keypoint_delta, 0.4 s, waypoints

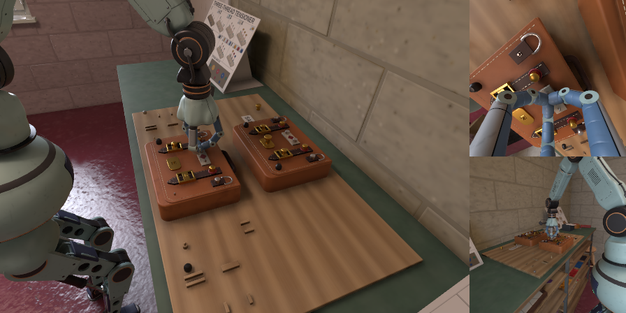R -73 420 548, 0 100 0, 73 0 -68, 0, tips 0 -6 132, 7 4 133, -6 4 133. Base. Camera 503, 2 63 78, 100 -3 0

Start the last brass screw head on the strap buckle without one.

R500496500t500505498i492495495m506495496 B500500500
